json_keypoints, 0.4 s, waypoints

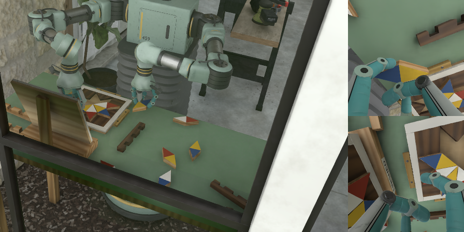R 529 -179 107, 0 0 -100, -70 72 0, 53, tips 0 28 102, 33 19 147, -33 19 146. L 364 44 70, 0 -1 -100, 100 -1 0, 43, tips 0 -29 103, 26 -14 147, -26 -14 147. Base. Camera 1637 435 989, -80 -16 -58, -27 95 12
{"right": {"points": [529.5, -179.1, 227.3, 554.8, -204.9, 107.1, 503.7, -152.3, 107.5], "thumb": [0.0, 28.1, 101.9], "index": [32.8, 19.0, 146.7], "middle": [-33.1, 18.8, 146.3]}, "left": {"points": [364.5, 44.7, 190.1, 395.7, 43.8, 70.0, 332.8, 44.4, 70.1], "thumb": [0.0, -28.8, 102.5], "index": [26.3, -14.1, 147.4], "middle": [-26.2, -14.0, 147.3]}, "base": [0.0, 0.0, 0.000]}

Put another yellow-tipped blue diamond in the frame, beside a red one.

{"right": {"points": [529.2, -179.5, 227.4, 554.5, -205.4, 107.2, 503.5, -152.7, 107.5], "thumb": [0.0, 28.0, 102.0], "index": [33.3, 18.4, 147.1], "middle": [-32.7, 18.7, 146.2]}, "left": {"points": [352.6, -99.2, 182.9, 377.0, -101.9, 63.0, 328.6, -100.7, 62.8], "thumb": [0.0, -28.3, 102.1], "index": [11.2, -12.1, 143.1], "middle": [-11.8, -12.9, 143.2]}}
